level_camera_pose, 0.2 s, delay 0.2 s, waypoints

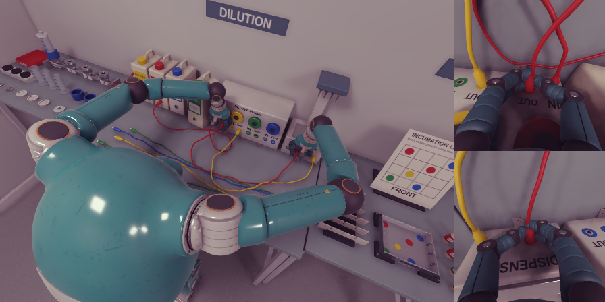R 373 734 625, -1 97 24, -91 -11 39, 1, tips 0 -12 143, 12 0 144, -12 14 145. L 34 733 770, 14 97 20, -92 6 39, 3, tips 0 14 143, 12 -1 144, -12 -11 145. Base. Camera 784, 6 76 64, 100 -8 0
R593684406499597524409489539001t500500500i500500500m500500500 L509683443514597520408506539003t500500500i500500500m500500500 B500500500

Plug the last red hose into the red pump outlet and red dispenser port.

R593684405498597526408488538000t500540469i500468477m500465479 L508683442514597520408506538000t500461471i500531477m500533480 B501500501
